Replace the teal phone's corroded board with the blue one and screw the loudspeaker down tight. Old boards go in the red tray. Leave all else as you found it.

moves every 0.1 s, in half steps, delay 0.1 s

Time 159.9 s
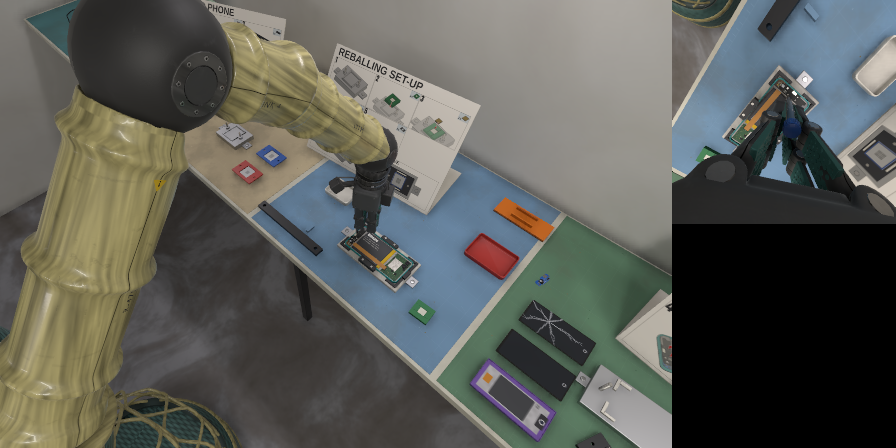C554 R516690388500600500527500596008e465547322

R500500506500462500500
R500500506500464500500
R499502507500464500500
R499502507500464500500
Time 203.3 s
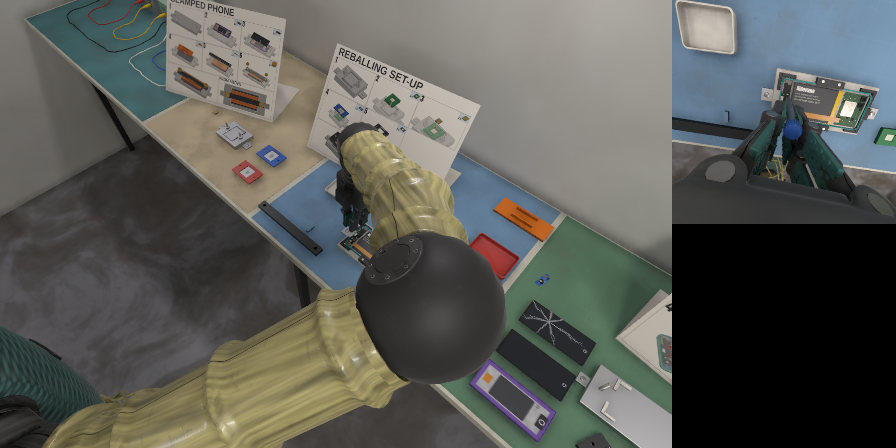C554 R509690390500600500547500412008e515574285

R494498519500610500500
R497498521500612500500
R502498521500612500500e451460547
R506498520500612497500e450464546
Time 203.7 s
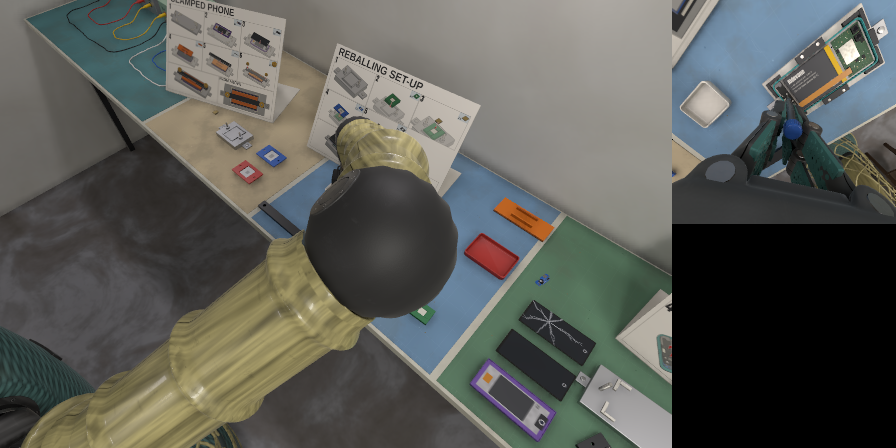C554 R509690395499600500466500406008e505565295

R509500517499612499500e447466546
R513500515500612500500e445468548
R516498512501610499500e445470545
R519498506499610499500
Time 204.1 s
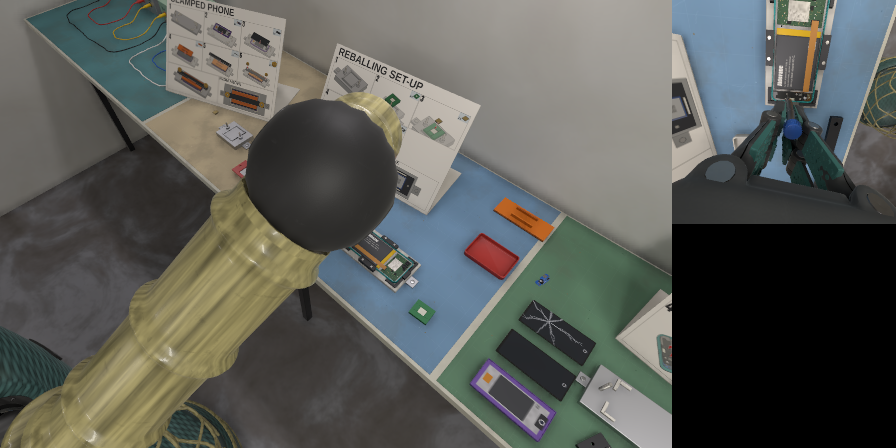C554 R512690398500600500407500463008e493558305

R520498505499612499500
R518498501500612497500
R518498495500612497500
R518498489500612500500
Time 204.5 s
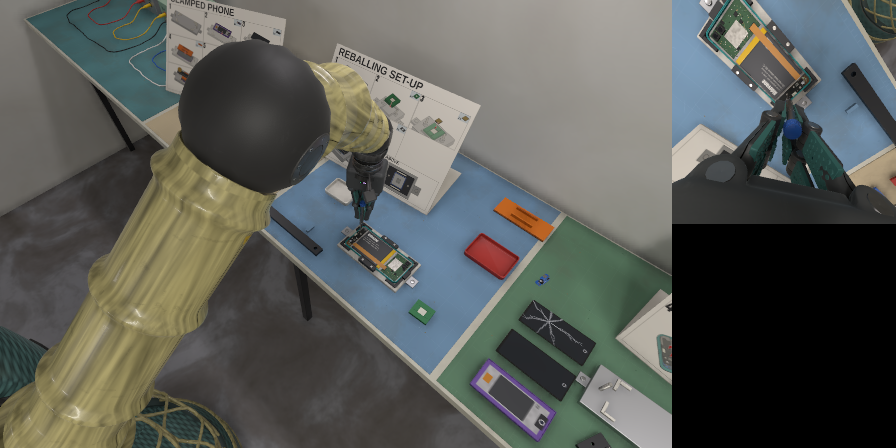C554 R515690398500600500407500536008e483554313

R515500487500610500500e449486535
R512500484499610499500
R509498481499610499500
R505498480499610499500
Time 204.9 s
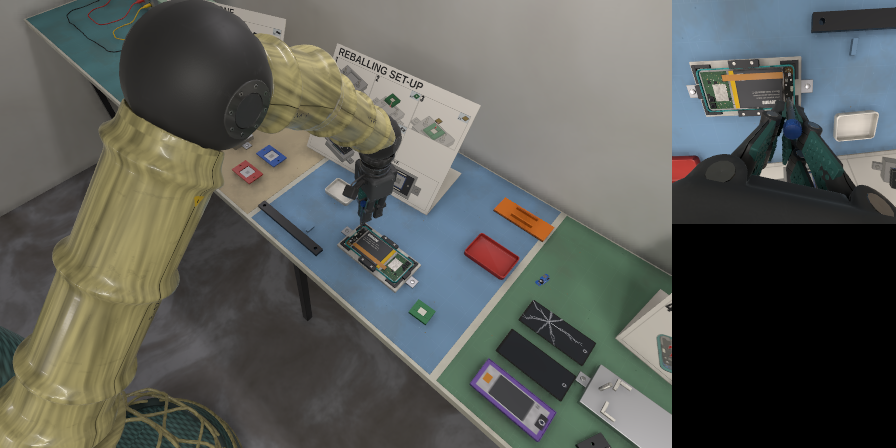C554 R519690395500600500475500597008e468550324

R501500479499612499500
R495500479500612500500
R492498482500610500500
R488498484499610499500
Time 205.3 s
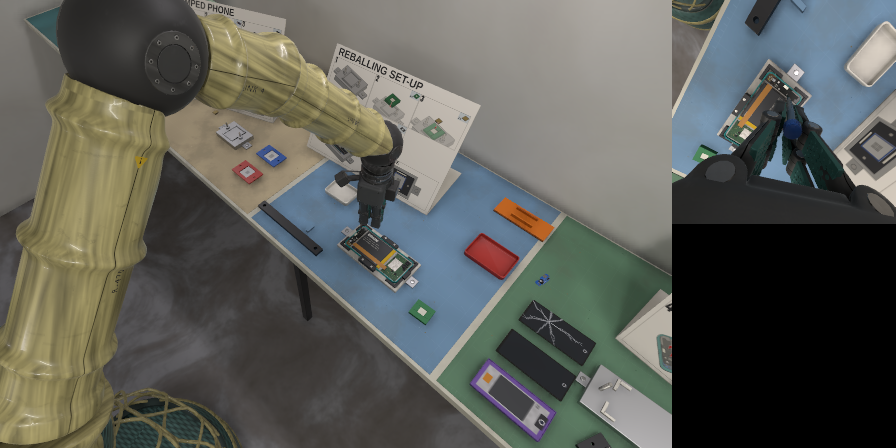C554 R518690390500600500556500583008e453549333

R484500485499610499500
R483500489499612499500e425516546
R480500492499612499500
R479500497500610500500
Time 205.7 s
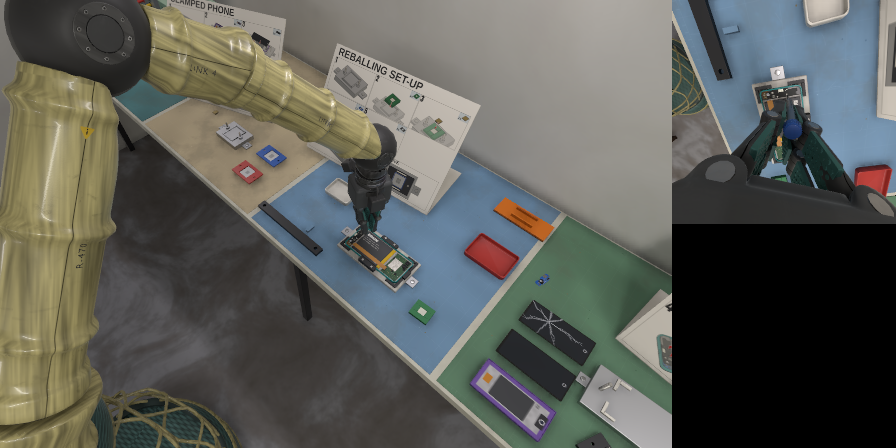C554 R515690388500600500599500514008e436553344

R479498502500610500500
R482500505499602499500
R485500508499592499500e457522526
R488500508500576500500e489502503
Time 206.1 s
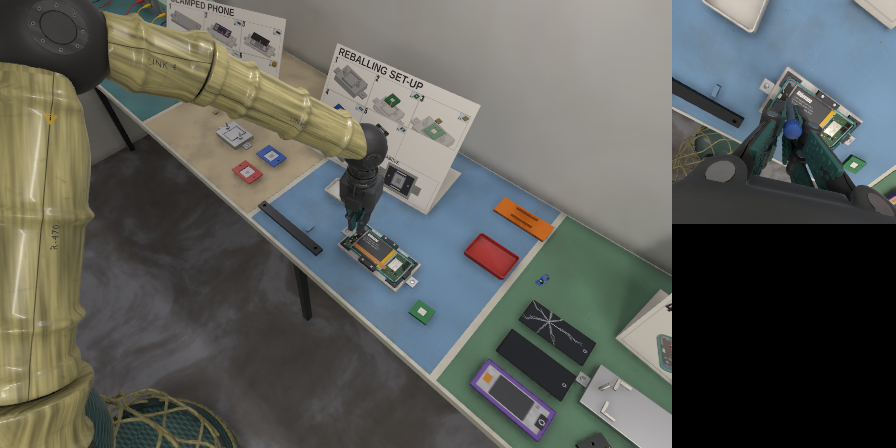C554 R511690389500600500580500441008e422559352

R494498503500544500500e501494496
hold
R499500501
hold
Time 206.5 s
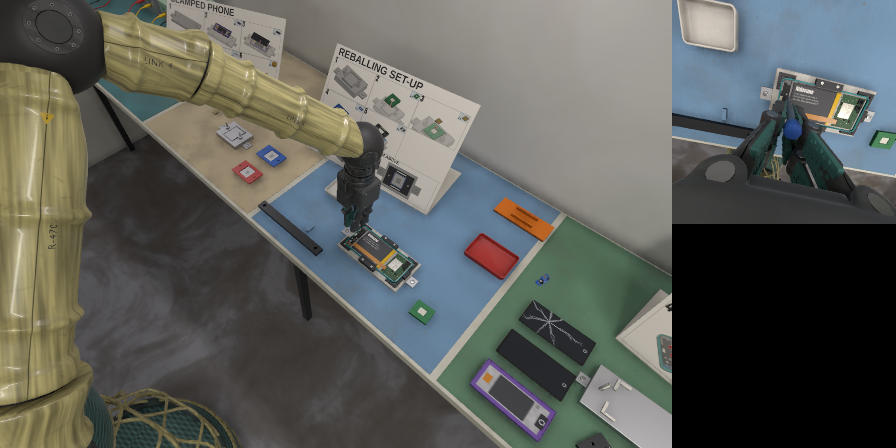C554 R510690389500600500567500426008e423559352

hold
hold
R499502499
hold
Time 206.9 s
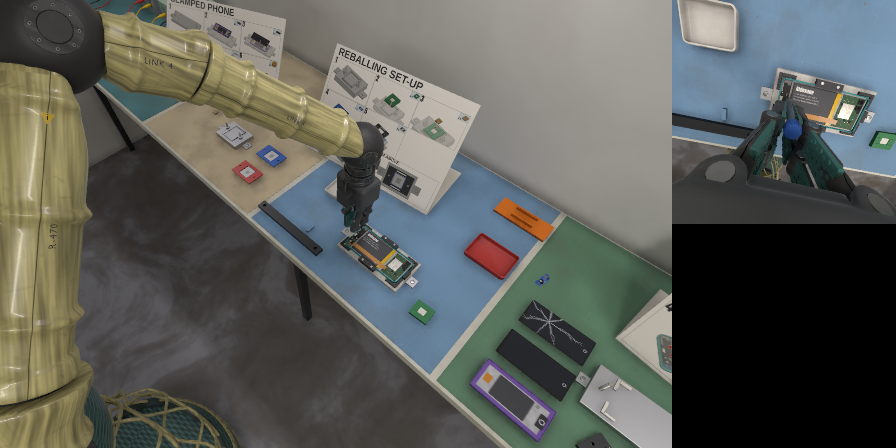C554 R510690389500600500568500426008e423559352

hold
hold
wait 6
R499500501
hold
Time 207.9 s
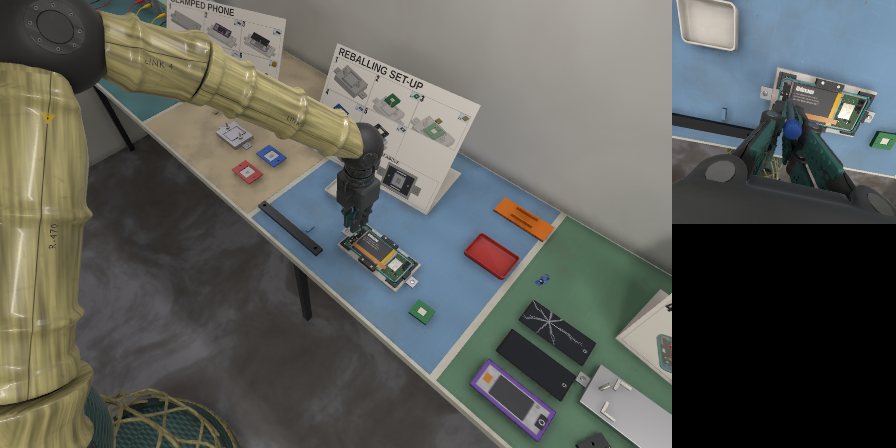C554 R510690389500600500568500426008e423559352

hold
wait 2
R500498500500496500500
R501500499500480500500
R504500496500466500500
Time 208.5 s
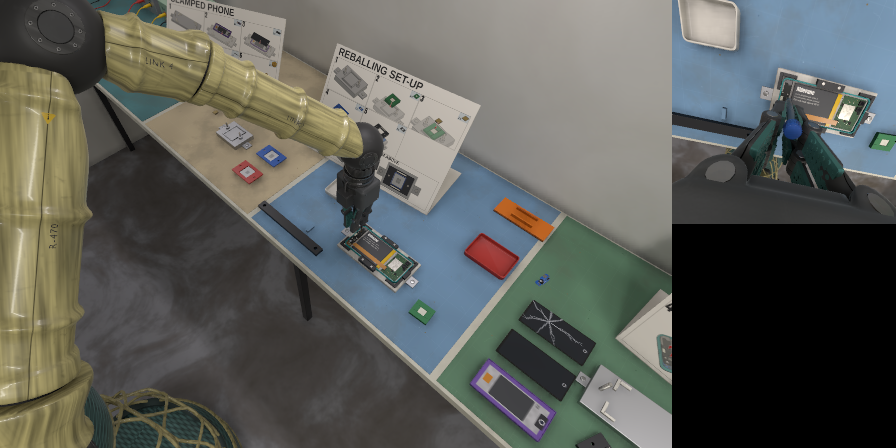C554 R510690389500600500572500431008e424558351

R505500494500462500500
R504500496501462501500
R506500497501462501500
R506500497500462500500
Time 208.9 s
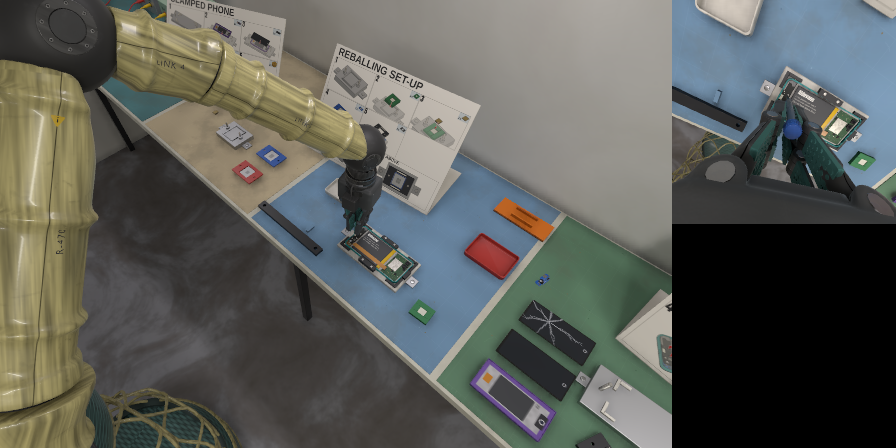C554 R511690388500600500589500454008e430555347

R506502497500462500500
R507500495500462500500
R508500497500460500500
R507500498500460500500
